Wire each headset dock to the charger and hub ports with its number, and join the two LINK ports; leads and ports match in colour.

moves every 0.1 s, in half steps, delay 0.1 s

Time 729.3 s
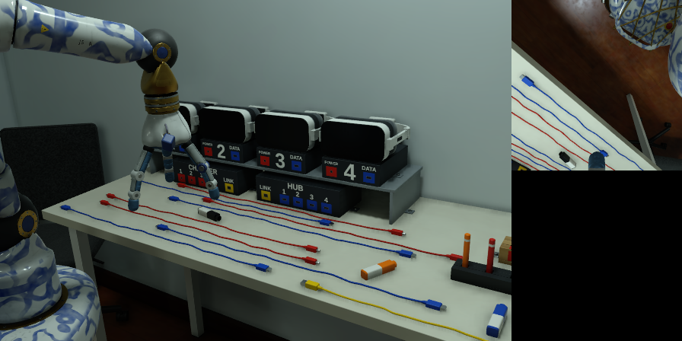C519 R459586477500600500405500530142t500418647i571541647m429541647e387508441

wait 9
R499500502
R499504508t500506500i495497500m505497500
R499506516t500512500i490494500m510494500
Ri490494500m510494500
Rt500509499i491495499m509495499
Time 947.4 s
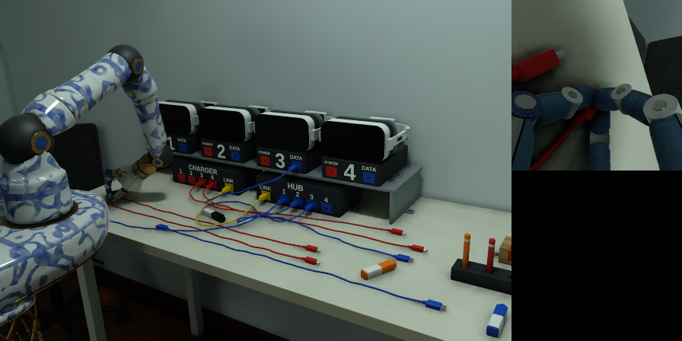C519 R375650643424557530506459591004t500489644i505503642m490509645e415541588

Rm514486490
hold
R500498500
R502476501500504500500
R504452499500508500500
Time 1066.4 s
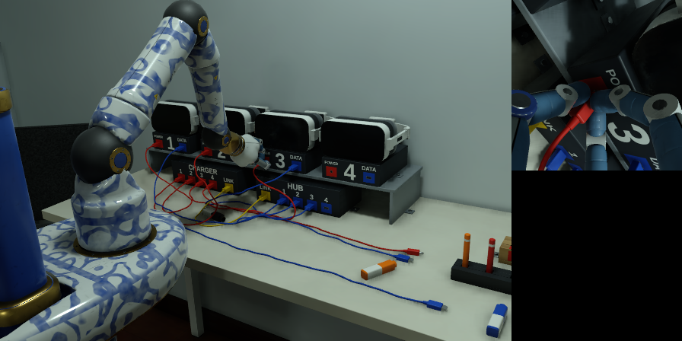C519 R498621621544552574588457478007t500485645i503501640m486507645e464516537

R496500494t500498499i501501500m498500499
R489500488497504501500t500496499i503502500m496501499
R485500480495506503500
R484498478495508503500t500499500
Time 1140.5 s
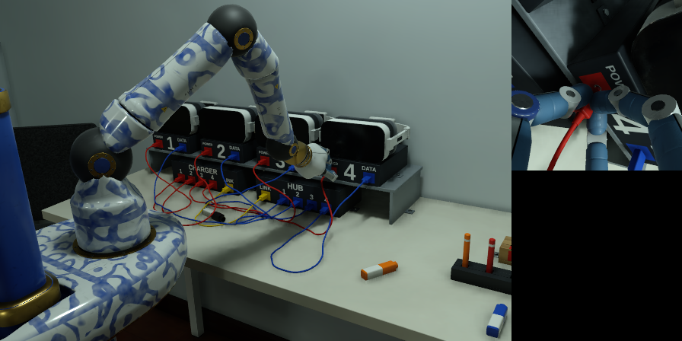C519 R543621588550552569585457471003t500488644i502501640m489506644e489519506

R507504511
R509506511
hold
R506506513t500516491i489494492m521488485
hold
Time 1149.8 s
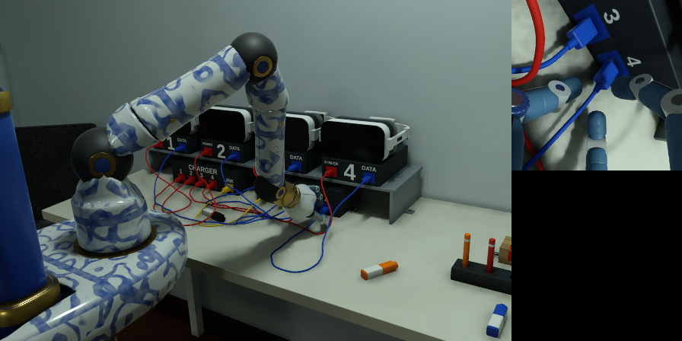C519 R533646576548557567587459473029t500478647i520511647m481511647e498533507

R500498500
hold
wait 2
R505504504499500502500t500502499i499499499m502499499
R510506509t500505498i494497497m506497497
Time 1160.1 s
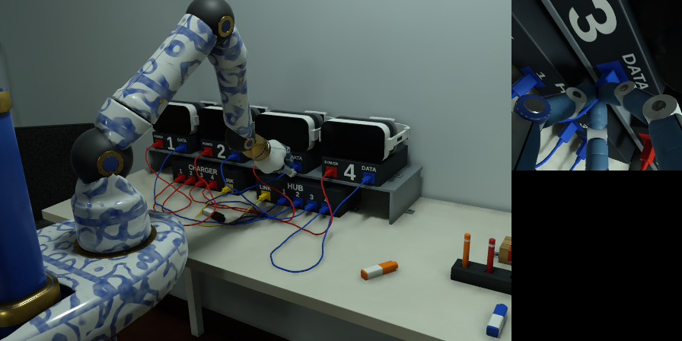C519 R516622601547558566587459473005t500491648i509506647m491506648e478514519

R503500505t500512494i485491491m515491491
R506498506t500513493i484490490m516490490
R510496508
R510496509
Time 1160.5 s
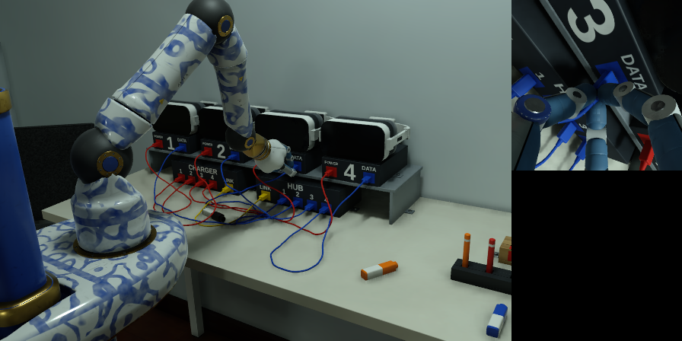C519 R517621601547558566587459473004t500491647i507504647m490505648e478514519

R511496512i486492491
R510496514
R510498514
hold
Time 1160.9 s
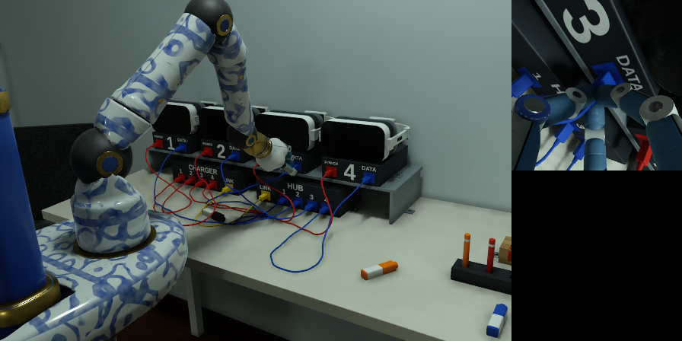C519 R517621601547559566588460474003t500491647i506503646m489504648e478514519

hold
R512498514
R513496517
R515496520
R515496520
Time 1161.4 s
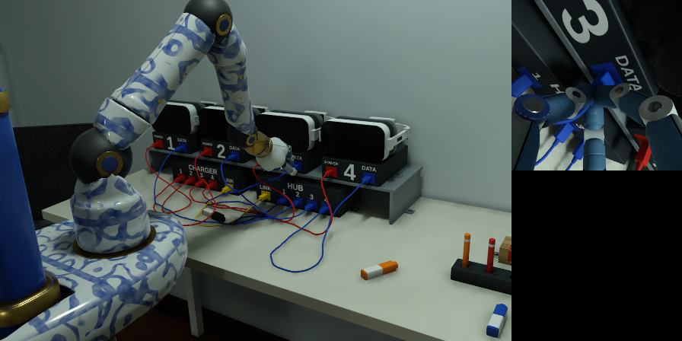C519 R518621601547559566588460474003t500490647i505502645m488503648e477514519

R515496520
hold
hold
R508496509
R500496500i489494493
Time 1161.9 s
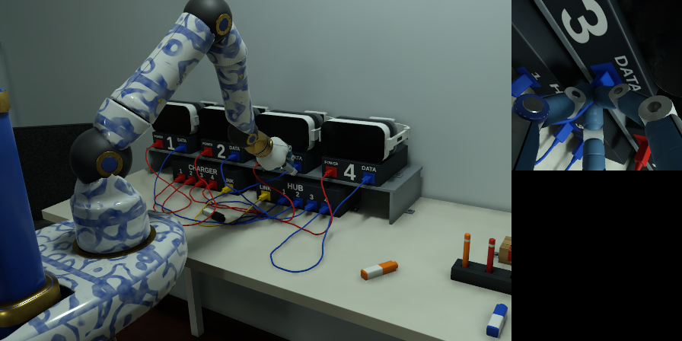C519 R517620601547559566588460474002t500490647i504502645m488503648e477513519

R500498500t500509495i494497496m514496492
Rt500499498i504502500m504501496
Rt500493499i510506501m497505498
R502498501t500492500i512507502m496505499
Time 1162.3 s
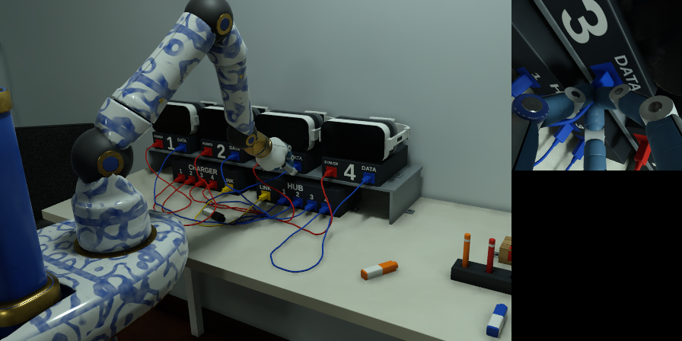C519 R517620601547558566587459473006t500488646i507504644m488505646e478513519

R500498500t500492500m495505500
Rt500496500i504503501m497502500
Rt500499500m499501500
Rt500499500i501501500m499500500
R497498495
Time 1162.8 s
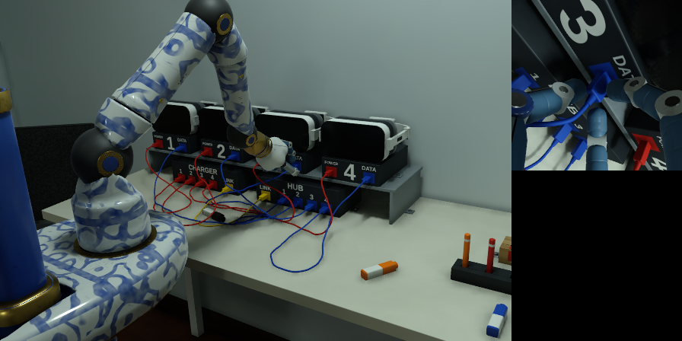C519 R517620601547558566587459473021t500481646i515509646m484509646e478513519

R493496489t500497500i503502500m497502500
R489500484503500499500t500497500i504502500m497502500
R487504481505500497500i503501500
R492504487
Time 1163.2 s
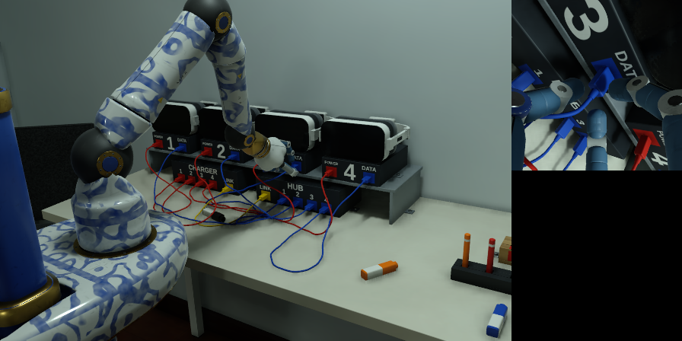C519 R516620598548557567587459473027t500478646i518511646m482510646e478513517

hold
hold
hold
R482490477m499500500
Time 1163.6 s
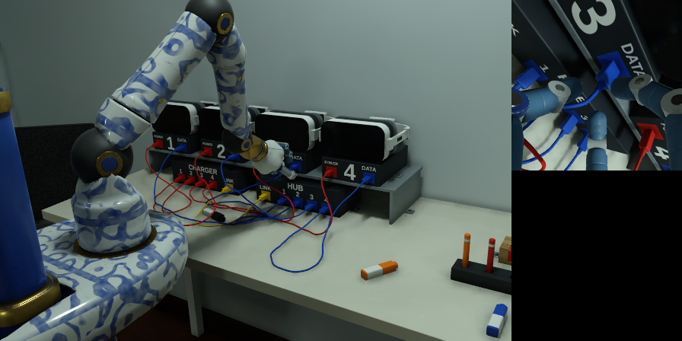C519 R515620597548556568587459472028t500478646i519511646m481511646e478513517

R465478453
R453468436498500499500
R450466433t500497500i503502500m497502500
R448462435497500501500t500491500i508505500m493505500
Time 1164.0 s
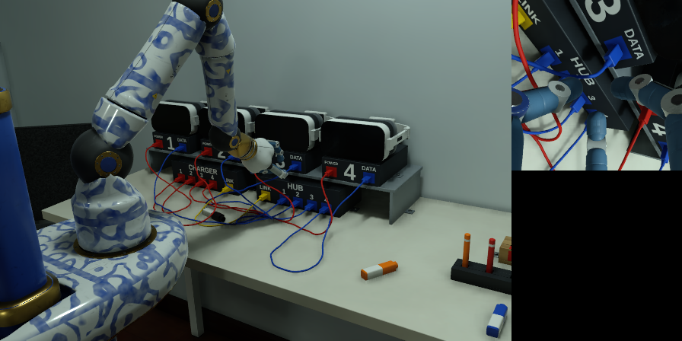C519 R506614585548556567587459473030t500477646i520511646m480511646e471504510

R451460438497500501500t500486500i512507500m488507500
R461464452t500484500i514508500m486508500
R479480474
R494494494
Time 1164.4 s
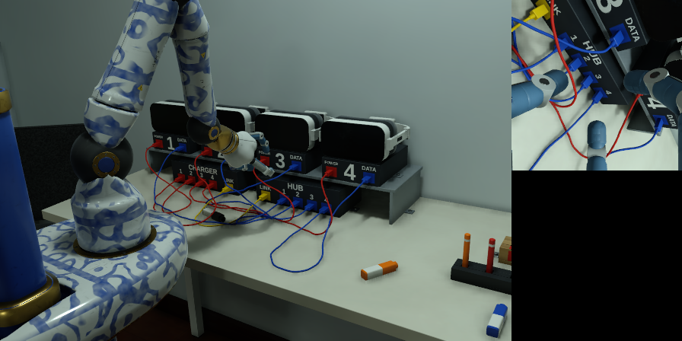C519 R498607575548557567587459473061t500461646i533519646m467519646e460496503

hold
hold
hold
hold
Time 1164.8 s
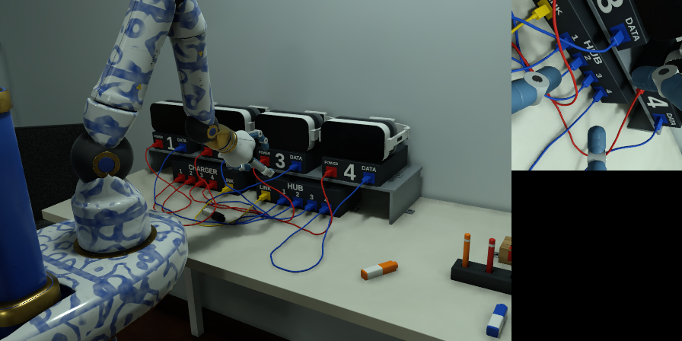C519 R498607575548557567587459473066t500459646i535520646m464520646e460496503

hold
hold
hold
hold
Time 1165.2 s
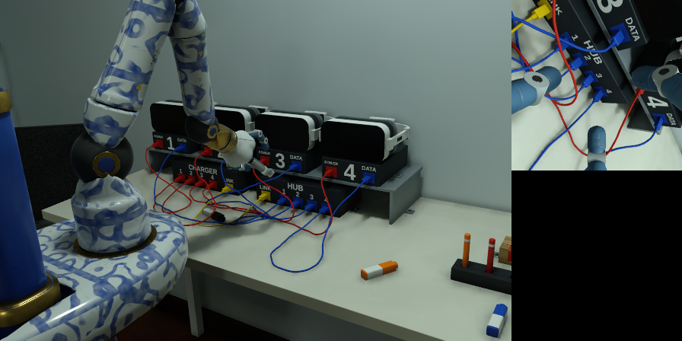C519 R498607575548557567587459473066t500459646i535520646m464520646e460496503

hold
hold
hold
hold
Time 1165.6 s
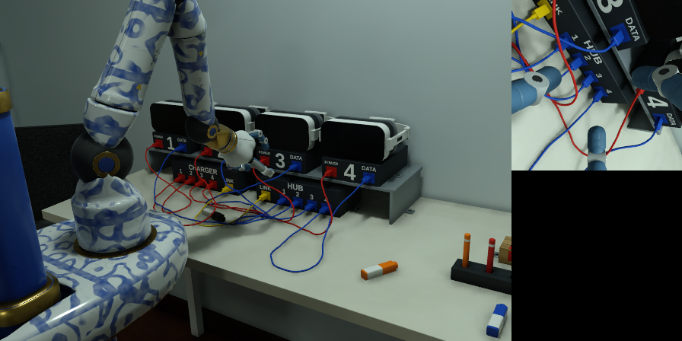C519 R498607575548557567587459473066t500459646i535520646m464520646e460496503

done
